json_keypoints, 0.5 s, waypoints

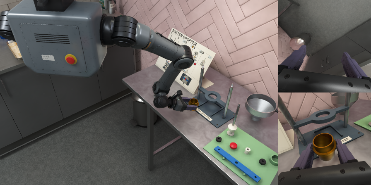R 273 -564 73, 39 -85 -35, -91 -42 0, 59. L 635 204 232, 0 0 -100, 0 100 0, 94. Base. Camera -885 -476 1159, 74 15 -66, 17 -99 -3
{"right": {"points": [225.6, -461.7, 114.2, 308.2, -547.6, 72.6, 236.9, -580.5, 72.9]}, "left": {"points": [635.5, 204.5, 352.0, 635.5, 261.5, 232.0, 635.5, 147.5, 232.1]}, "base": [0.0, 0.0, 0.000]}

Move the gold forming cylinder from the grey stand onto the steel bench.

{"right": {"points": [254.3, -402.0, 94.7, 340.2, -483.1, 54.4, 280.6, -517.1, 54.3]}, "left": {"points": [635.7, 204.7, 352.0, 635.8, 261.7, 232.0, 635.8, 147.7, 232.0]}, "base": [-0.1, 0.1, 0.000]}
